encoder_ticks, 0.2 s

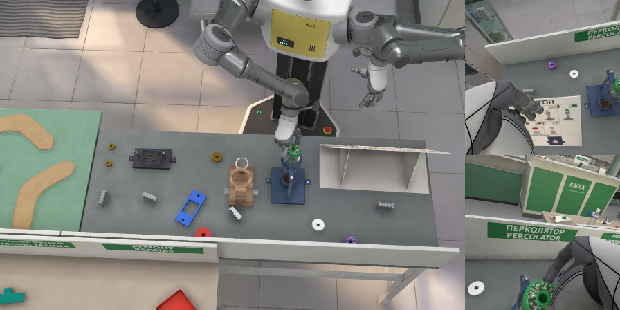R joints 115 27 -101 109 -115 66 -42, 526 102 1083, 8 31 -95, 97 -26 0, 31, tips 14 18 125, 17 80 124, 7 48 68, -11 46 61. L joints 99 100 -61 130 -63 96 -80, 338 260 1293, -26 -42 -87, -67 -57 48, 104, tips 9 10 133, 25 -112 135, 6 -113 135, -11 -113 131. Torso joints 793. Base. Camera 1432 208 2812, -42 -16 -89, -31 95 -2
3359,2352,903,3290,737,2795,1574,31,14,18,125,17,80,124,7,48,68,-11,46,61,3170,3190,1350,3527,1333,3145,1141,104,9,10,133,25,-112,135,6,-113,135,-11,-113,131,793,0,0,2048

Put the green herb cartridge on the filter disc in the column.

3359,2352,903,3290,737,2795,1574,35,13,15,128,17,84,124,7,48,68,-11,45,61,3170,3190,1350,3527,1333,3146,1141,104,9,10,133,25,-112,135,7,-113,135,-11,-113,131,793,0,0,2048
